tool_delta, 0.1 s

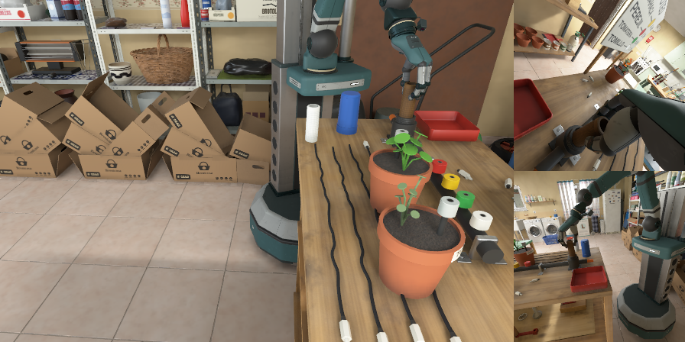R 388 271 864, 0 100 0, 21 0 -98, 27, tips 15 24 124, 21 66 125, 4 66 125. Base. Camera 1249, -1 50 87, 100 1 0

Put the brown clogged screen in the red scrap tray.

R501500484500500500485t500508498i500494498m500497499 B500500500
